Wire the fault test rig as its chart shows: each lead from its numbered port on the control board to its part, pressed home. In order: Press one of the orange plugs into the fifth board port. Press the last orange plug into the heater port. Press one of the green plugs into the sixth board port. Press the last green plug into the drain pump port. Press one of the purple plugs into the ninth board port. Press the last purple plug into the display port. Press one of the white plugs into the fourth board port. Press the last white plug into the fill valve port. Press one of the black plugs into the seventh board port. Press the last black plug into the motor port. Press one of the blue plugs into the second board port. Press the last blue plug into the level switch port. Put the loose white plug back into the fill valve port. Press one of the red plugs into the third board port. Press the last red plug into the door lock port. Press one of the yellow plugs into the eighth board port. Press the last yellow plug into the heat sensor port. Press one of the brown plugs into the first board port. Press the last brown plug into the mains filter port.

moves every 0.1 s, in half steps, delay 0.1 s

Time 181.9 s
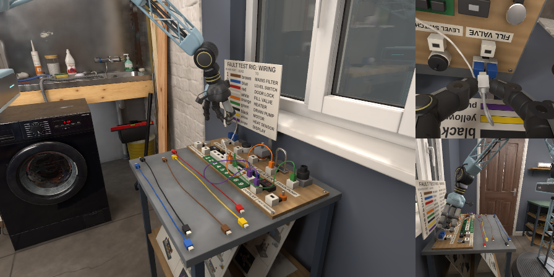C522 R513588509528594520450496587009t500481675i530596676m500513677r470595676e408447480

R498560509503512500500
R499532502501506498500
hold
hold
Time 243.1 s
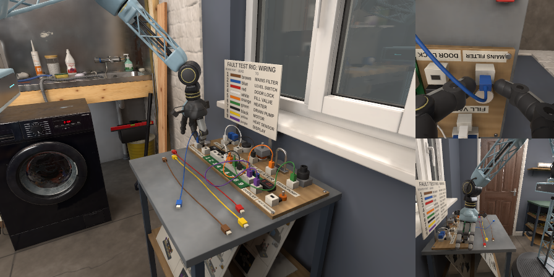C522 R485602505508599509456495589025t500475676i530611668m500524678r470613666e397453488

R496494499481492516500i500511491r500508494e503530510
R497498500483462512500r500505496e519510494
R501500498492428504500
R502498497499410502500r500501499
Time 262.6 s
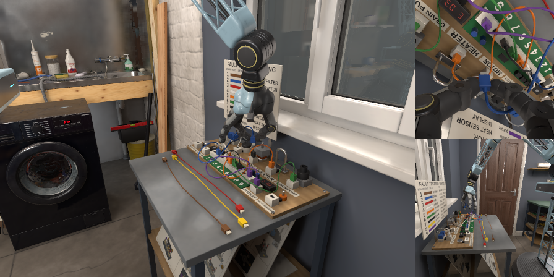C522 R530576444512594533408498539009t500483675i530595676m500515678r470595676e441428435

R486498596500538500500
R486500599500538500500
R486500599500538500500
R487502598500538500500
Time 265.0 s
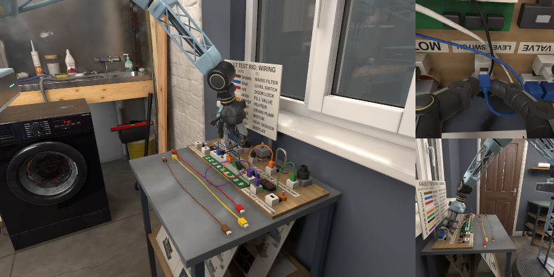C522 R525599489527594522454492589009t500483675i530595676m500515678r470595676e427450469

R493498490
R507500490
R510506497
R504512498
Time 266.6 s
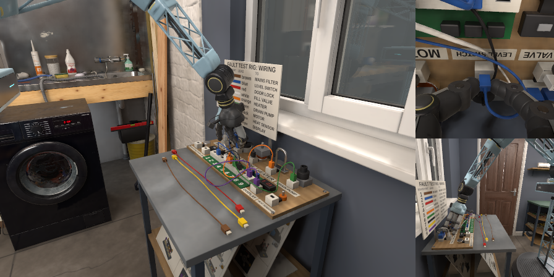C522 R525602487527594522454492589010t500482675i530601673m500516678r470601673e428451468

Rt500493501i500519487m500507501r500522486
Rt500493501i500514489m500507501r500514490
Rt500496501i500510492m500504501r500510492
R500498500t500499500m500501500r500506494
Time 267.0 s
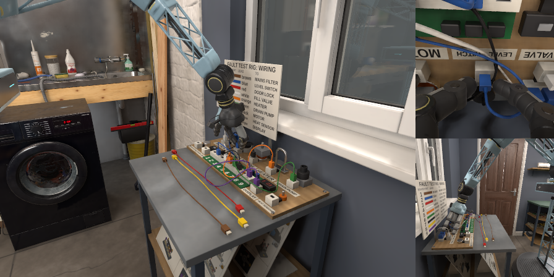C522 R525602487527594522455493589024t500475676i530622659m500523678r470623659e428451468

R498494499r500504496
R494476495r500505495
R492452487
R497428470r500507492
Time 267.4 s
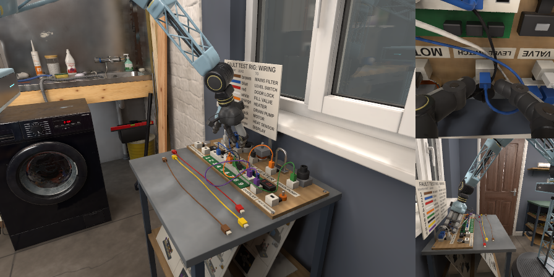C522 R524597486527594522454493589024t500475676i530625657m500523678r470623658e427447467

R507416453
R515412444r500508492
R515416444t500502500m500498500r500505495
R501432458499492502500t500503499i500499501m500496498r500502498e493448465
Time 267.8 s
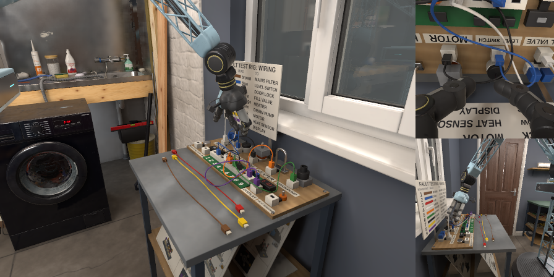C522 R526580475528594521454494589023t500476676i530625657m500522678r470621660e423435462

R485450476499482502500t500501500i500499500m500498500e493456470
R465472497498474503500t500502499m500497499e490464480
R452494511495468504500t500503499i500496503m500495499r500499500
R445504527492464504500t500500501i500503497m500501500r500505495
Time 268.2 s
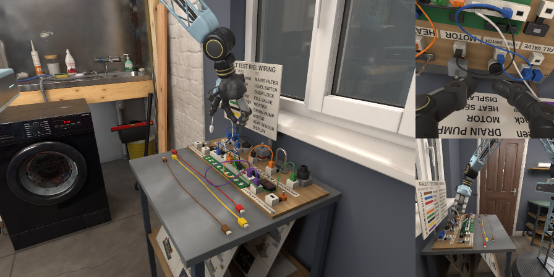C522 R520573474523595522439496579017t500478675i530619662m500519677r470620661e421427458

R442506524490464503500t500499501i500503497m500502501r500505495
R442506524492464501500i500504497r500507494
R444504525492464501500r500503497
R442504527490464503500r500504496
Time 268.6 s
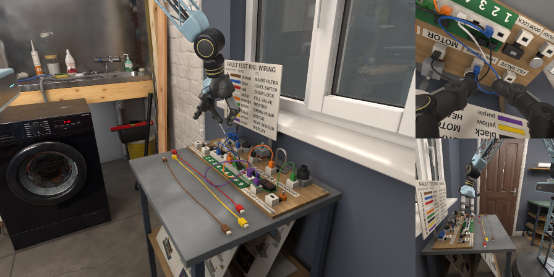C522 R507574479517596521420501561019t500477676i530619662m500520678r470621660e416424460

R441506526490464503500i500505496r500505495
R442506524490464503500i500505496r500505495
R443506523492464501500r500506494
R444506525492464501500r500506493
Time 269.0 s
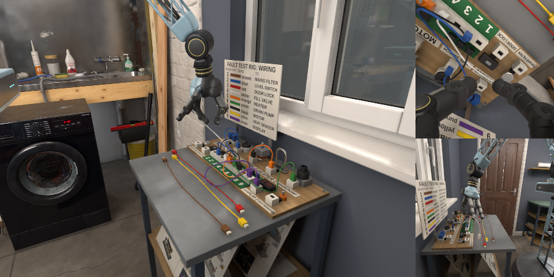C522 R495576484511598518407503537020t500477676i530623658m500520678r470620662e411422462

R442504527492464501500i500502498r500505495
R442504527490464503500r500503497
R441506526489464502500
R442508524489464502500r500503497
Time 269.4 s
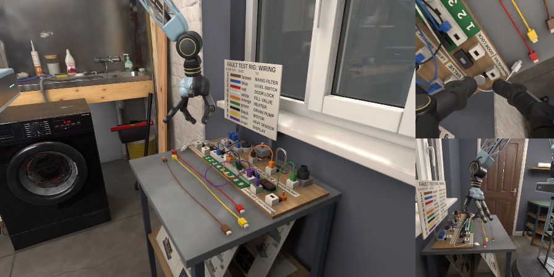C522 R483577490506599514401504511020t500477676i530623659m500520678r470618662e404421466

R444508525492464501500r500506494e474496511
R444512525492464501500e479500512
R444520525490464503500
R442534527490464503500
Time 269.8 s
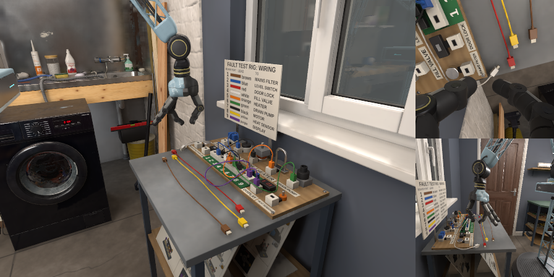C522 R471580495502600508401503484020t500477676i530623659m500520678r470619662e399421469

R443546527492464501500
R446564522492466501500
R452576521492470501500
R462572517494476501500
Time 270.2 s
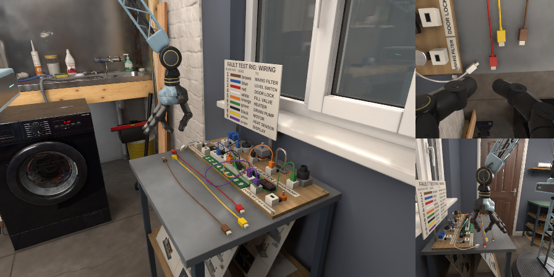C522 R459592500500600502408501460020t500477676i530623659m500520678r470619662e396429476

R474552511496484499500
R486524502498492499500
R493508502
R500500500
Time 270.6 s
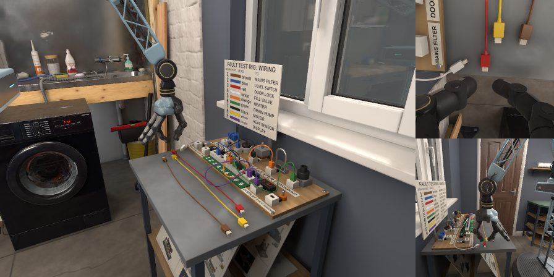C522 R456600502500600500412500453020t500477676i530623659m500520678r470619662e396434479

hold
hold
hold
R505486504500508500500
R508474509500518500500
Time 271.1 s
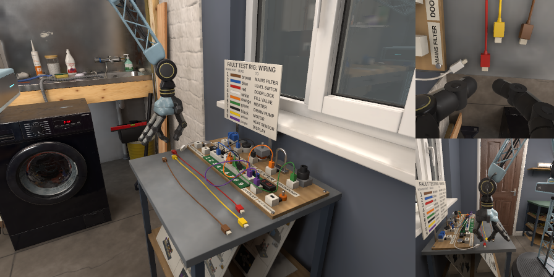C522 R456599502500600500411500454020t500477676i530623659m500520678r470619662e395434479

R512472514500528500500
R516480515500534500500
R516488515500538500500e489512512
R518492513500538500500
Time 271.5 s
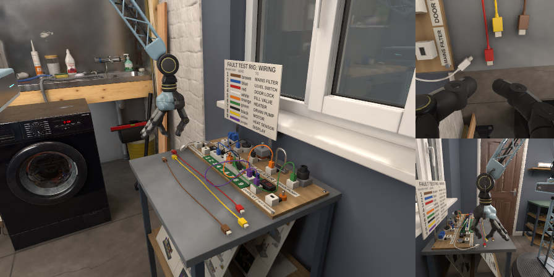C522 R459594505500600500404500473020t500477676i530623659m500520678r470619662e391434481

R519496512500538500500
R519498512500538500500
R520500513500538500500
R520502513500538500500
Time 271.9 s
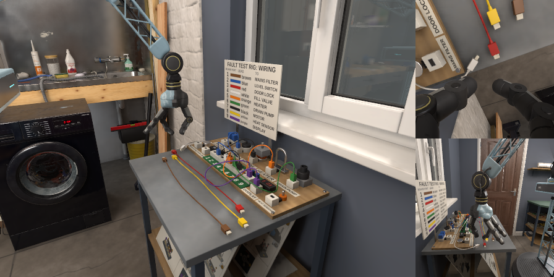C522 R462593507500600500400500502020t500477676i530623659m500520678r470619662e389438484

R520504513500538500500
R519504514501538498500
R519510512501536498500
R520516513500534500500
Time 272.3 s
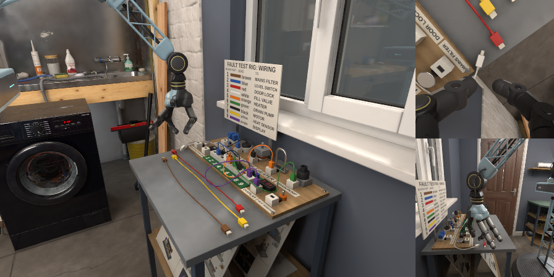C522 R467594510500600500404500529020t500477676i530623659m500520678r470619662e388444488

R520524510500526500500
R516528509500518500500
R509520504501510498500
hold
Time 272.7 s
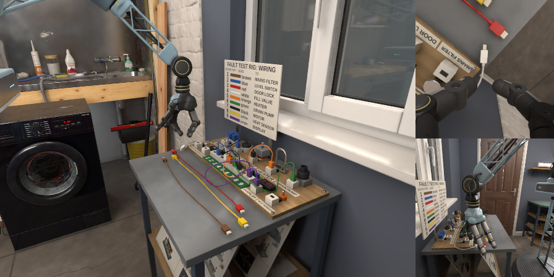C522 R470599512499600500411500546020t500477676i530623659m500520678r470619662e390451490

hold
R498498499500500500500
hold
hold
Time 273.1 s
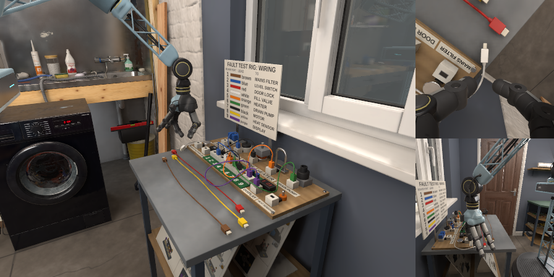C522 R470600512500600500411500547020t500477676i530623659m500520678r470619662e389451490

R495510486500504500500t500501500
R488522473500508500500
R484530468500510500500e507502498
R484532471500510500500e510502497
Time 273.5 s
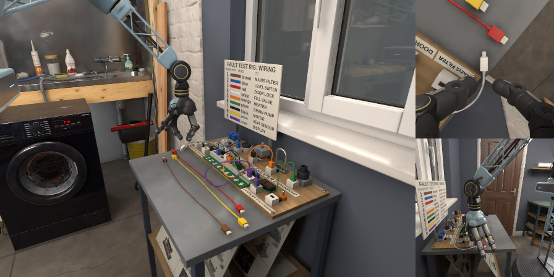C522 R468604508500600500414500551019t500478676i530623659m500520678r470619662e390451490

R490530480
R496528489500504500500
R497526498
R498524499
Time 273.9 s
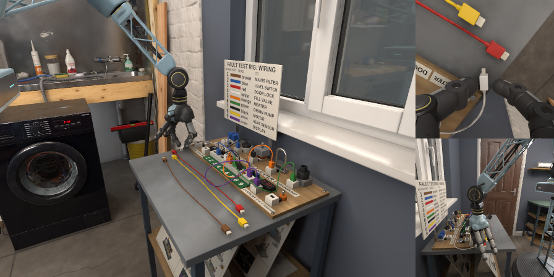C522 R467610505500600500416500554019t500478676i530623659m500520678r470619662e392454490

hold
R501504498t500499500
R500504500t500503500i500502498m500497500
Rt500504500m500495500
hold
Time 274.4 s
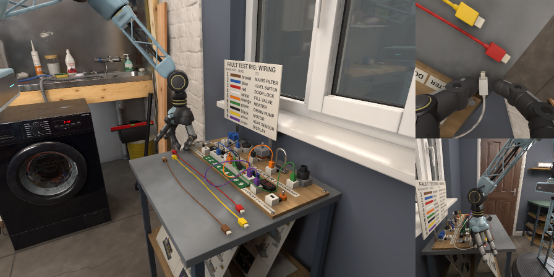C522 R467611505500600500416500554015t500480676i530622659m500519678r470619662e392455490

Rt500504500m500495500
Rt500504500m500495500
Rt500504500m500495500
Rt500501499i500502498m500497498r500505495
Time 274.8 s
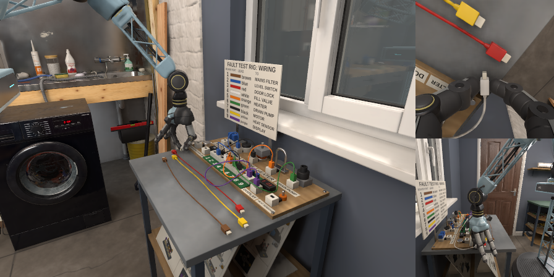C522 R467611506500600500416500554009t500483676i530622659m500515678r470619662e392455490

Rt500503498i500499501m500495497r500502499
Ri500496503r500499501
Rt500504499i500495504m500493498r500497502
Ri500495504m500494499r500496503
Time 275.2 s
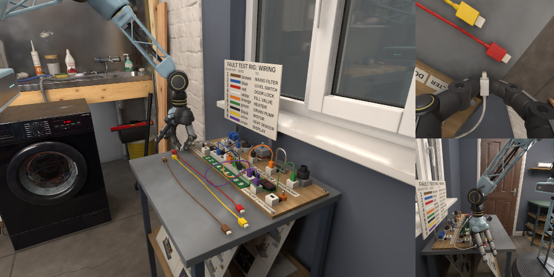C522 R467611505500600500416500554008t500483675i530618663m500514677r470618663e392455491

Ri500494505r500496503
Ri500494504r500495504
R496502495i500497502r500495504
R494496488500502500500
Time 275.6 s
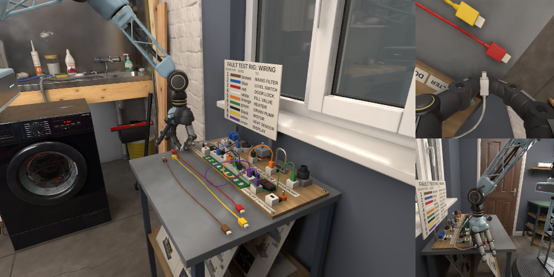C522 R467611505500600500416500554008t500483675i530611668m500514678r470613667e392455490

R493496482500504500500i500497502r500501499
R493500482500504500500
R495504486499504502500t500502500i500498501m500497499r500501499
R499502492t500499500i500502499m500499500r500501500
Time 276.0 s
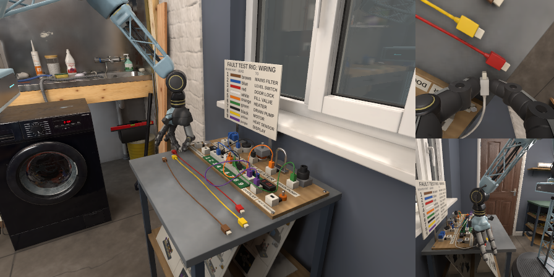C522 R465611502500600500417500556008t500483676i530609669m500514678r470610669e392453490

Ri500503498m500501500
Rt500499500m500501500
Rt500499500m500501500
Rt500498500m500502500r500500501
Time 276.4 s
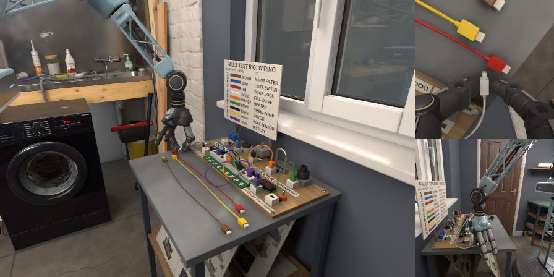C522 R465611502500600500417500556010t500482676i530612667m500515678r470611668e392453490

Rt500495500m500505500
Rt500494500m500506500r500500501
Rt500494500m500506500
Rt500495500
